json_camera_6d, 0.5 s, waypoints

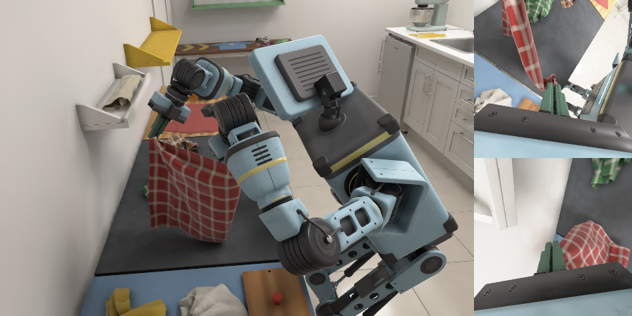R -246 -65 1135, -52 83 17, 69 30 65, 2. L -8 2 985, -1 46 89, 84 -48 26, 3. Base. Camera 1600, -4 -88 -46
{"right": {"position": [-0.246, -0.065, 1.135], "rotation": [-0.494, -0.463, 0.736, 0.695, 0.299, 0.654], "gripper": 0.002}, "left": {"position": [-0.008, 0.002, 0.985], "rotation": [-0.541, -0.750, 0.382, 0.841, -0.475, 0.258], "gripper": 0.003}, "base": [0.000, 0.000, 0.000]}

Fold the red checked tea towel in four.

{"right": {"position": [-0.248, -0.065, 1.136], "rotation": [-0.491, -0.465, 0.737, 0.696, 0.300, 0.653], "gripper": 0.000}, "left": {"position": [-0.008, 0.003, 0.985], "rotation": [-0.543, -0.746, 0.386, 0.839, -0.477, 0.260], "gripper": 0.004}, "base": [0.000, 0.000, 0.000]}
